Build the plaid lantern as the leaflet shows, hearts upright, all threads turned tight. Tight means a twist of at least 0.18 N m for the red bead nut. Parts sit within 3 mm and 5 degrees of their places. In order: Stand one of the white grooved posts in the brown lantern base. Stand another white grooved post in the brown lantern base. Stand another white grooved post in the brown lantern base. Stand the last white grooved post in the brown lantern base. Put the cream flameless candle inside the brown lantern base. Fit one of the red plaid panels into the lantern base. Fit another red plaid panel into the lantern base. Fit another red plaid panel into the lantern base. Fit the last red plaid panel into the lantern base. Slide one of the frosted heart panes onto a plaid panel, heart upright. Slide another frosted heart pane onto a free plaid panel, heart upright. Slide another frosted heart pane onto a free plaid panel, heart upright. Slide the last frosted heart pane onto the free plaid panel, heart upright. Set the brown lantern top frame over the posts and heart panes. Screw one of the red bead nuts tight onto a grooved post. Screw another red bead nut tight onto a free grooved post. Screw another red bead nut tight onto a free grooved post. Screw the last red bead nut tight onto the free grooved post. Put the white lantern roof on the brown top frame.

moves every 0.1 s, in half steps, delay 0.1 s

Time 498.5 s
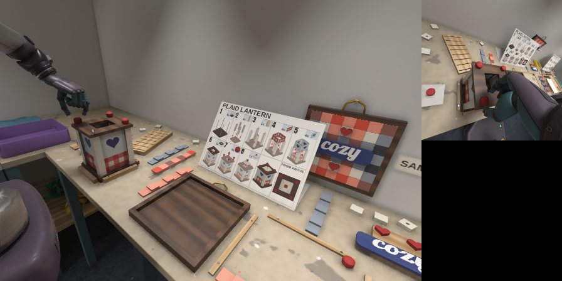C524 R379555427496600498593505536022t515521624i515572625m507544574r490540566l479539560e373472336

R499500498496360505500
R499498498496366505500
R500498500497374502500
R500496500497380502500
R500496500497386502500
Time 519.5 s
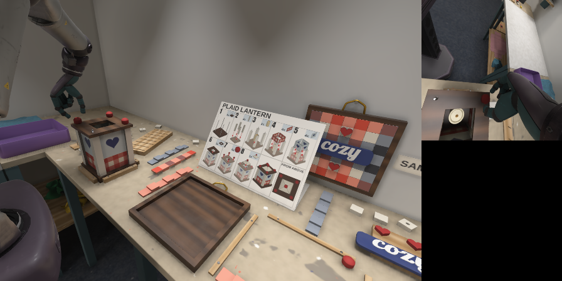C524 R378556426523596513416526453021t515522624i515572625m506543574r490540566l478539560e413472354

R507498493497350499500e487536542
R506498494497350499500
R507502496499354498500
R505510497499374498500
R505520497499402498500
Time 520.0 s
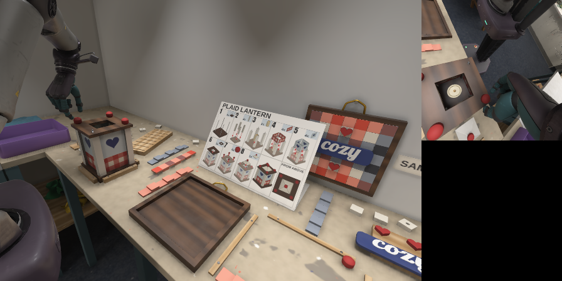C524 R379556426500596526498526404021t515522624i515572625m506543574r490540566l478539560e411478361

R502526496499440498500
R501528497
R501522497500490500500
R501516497
R501508497
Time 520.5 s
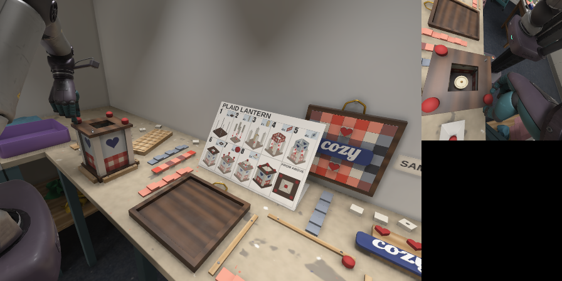C524 R379561426492597524531526409021t515522624i515572625m506543574r490540566l478539560e411480363

hold
hold
hold
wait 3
R499502498t500505500i500496500
hold
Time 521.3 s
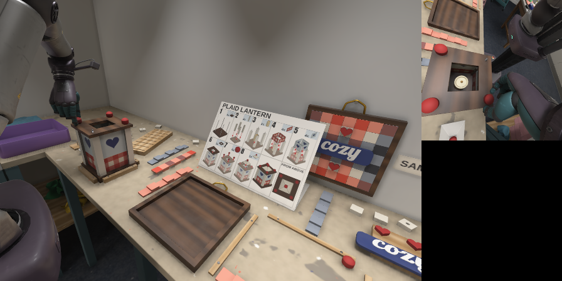C524 R379561426492597524531526408021t515522624i515572625m506543574r490540566l478539560e411480363

Rt500505500i500496500
Rt500504500i500496500
Ri500496500
R501500497500504500500t500500499i500498500
R501500497500524500500t501512497i502490497m500500499r500500499l500500499
